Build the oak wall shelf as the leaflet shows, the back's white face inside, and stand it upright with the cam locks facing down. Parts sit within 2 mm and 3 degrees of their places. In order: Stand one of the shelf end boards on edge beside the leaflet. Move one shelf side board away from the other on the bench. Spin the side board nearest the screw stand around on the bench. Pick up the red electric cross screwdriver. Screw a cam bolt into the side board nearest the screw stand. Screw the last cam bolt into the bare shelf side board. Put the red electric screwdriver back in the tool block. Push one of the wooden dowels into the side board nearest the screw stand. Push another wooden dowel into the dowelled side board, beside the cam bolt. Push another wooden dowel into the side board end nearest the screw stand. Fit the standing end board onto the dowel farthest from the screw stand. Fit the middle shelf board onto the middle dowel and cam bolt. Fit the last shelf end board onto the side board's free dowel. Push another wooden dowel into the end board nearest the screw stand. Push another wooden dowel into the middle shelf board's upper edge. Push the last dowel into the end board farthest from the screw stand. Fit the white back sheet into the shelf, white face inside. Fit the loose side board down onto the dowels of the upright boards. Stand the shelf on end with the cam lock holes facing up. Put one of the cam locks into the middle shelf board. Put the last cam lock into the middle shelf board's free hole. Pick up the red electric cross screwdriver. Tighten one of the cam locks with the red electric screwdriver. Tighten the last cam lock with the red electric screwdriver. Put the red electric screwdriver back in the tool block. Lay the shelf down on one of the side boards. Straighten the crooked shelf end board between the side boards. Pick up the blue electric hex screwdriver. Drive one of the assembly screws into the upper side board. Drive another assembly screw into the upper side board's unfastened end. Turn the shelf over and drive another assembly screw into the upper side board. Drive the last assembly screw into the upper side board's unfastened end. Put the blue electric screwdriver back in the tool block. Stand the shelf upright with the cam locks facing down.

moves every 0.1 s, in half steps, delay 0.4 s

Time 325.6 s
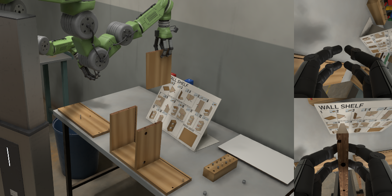C524 R529614661505600501554498416009t518488645i518513645m482513646r482488645e472577610 L430670717563574479571433477003t519510647i518491647m482491646r482510647e362608659

R534504434500516500500
R540508413500520500500
R542510399500524500500
R539510394500524500500
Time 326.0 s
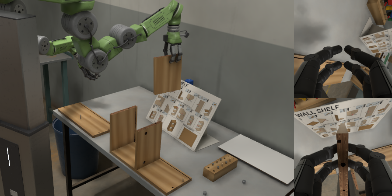C524 R539616646505600501543499410009t518488645i518513645m482513646r482488645e476578603 L430670716563574479571433477003t519510647i518490647m482491646r482510647e362608659

R534510395500524500500
R529510402500522500500
R520506422500518498500
R509504441500514498500
